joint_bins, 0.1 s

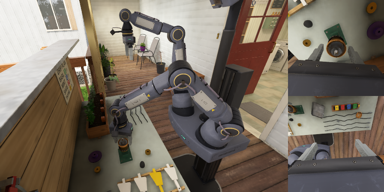R joints -56 15 -72 60 -6 110 -17, 391 -335 484, 0 0 -100, 0 -100 0, 110. L joints -32 55 -16 76 -6 58 86, 534 14 113, 0 0 -100, 87 -49 0, 71. Torso joints 569. Base. Camera 568 536 690, -26 -83 -50, -95 31 -3

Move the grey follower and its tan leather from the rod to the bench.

128 128 128 128 128 128 128 255 128 128 128 127 128 129 128 158 128 128 128 128
